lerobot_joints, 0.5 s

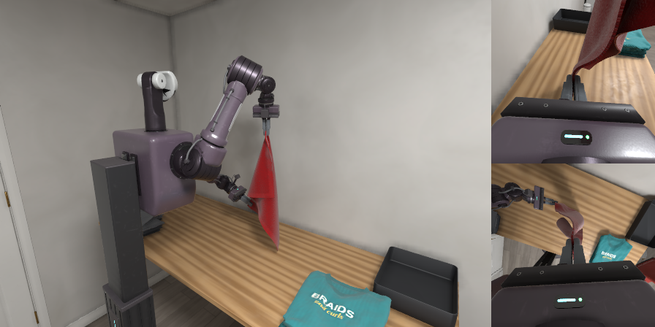R joints 161 20 -137 87 -71 59 -62, 506 -155 639, 17 9 -98, 46 -89 -1, 3. L joints 80 34 -120 77 5 29 -109, 585 3 226, 18 -88 -45, -98 -19 -3, 3. Torso joints 885. Base. Camera -413 -844 779, 73 64 -24, 66 -75 0
{"right_j1.pos": 160.8, "right_j2.pos": 19.5, "right_j3.pos": -136.6, "right_j4.pos": 86.9, "right_j5.pos": -71.2, "right_j6.pos": 59.4, "right_j7.pos": -61.6, "right_grip.pos": 3, "left_j1.pos": 80.0, "left_j2.pos": 34.3, "left_j3.pos": -119.8, "left_j4.pos": 77.2, "left_j5.pos": 4.9, "left_j6.pos": 29.1, "left_j7.pos": -109.3, "left_grip.pos": 3, "t1.pos": 884.8, "forward.pos": 0.0, "left.pos": 0.0, "turn_left.pos": 0.0}

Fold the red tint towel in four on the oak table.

{"right_j1.pos": 160.7, "right_j2.pos": 24.4, "right_j3.pos": -134.7, "right_j4.pos": 92.3, "right_j5.pos": -71.3, "right_j6.pos": 52.6, "right_j7.pos": -75.2, "right_grip.pos": 0, "left_j1.pos": 88.0, "left_j2.pos": 36.3, "left_j3.pos": -124.4, "left_j4.pos": 79.6, "left_j5.pos": -1.7, "left_j6.pos": 31.3, "left_j7.pos": -111.1, "left_grip.pos": 0, "t1.pos": 884.6, "forward.pos": 0.0, "left.pos": -0.1, "turn_left.pos": 0.0}
